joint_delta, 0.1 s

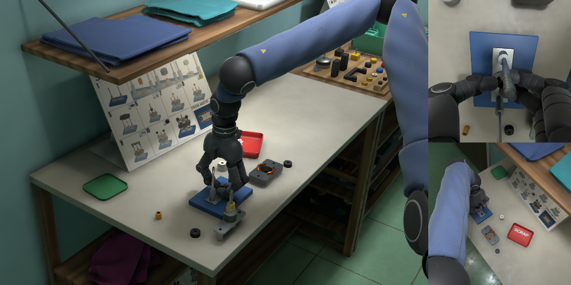R joints 4 125 -10 124 -64 25 -17, 494 -607 32, 1 0 -100, -79 61 -1, 1, tips 0 -14 158, 15 10 160, -15 10 160. Torso joints 371. Base. Camera 592 629 904, -5 -86 -50, -100 4 3

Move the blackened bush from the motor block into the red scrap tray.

R509514501496498519496499t500503498i500497499m500498499 B500500500
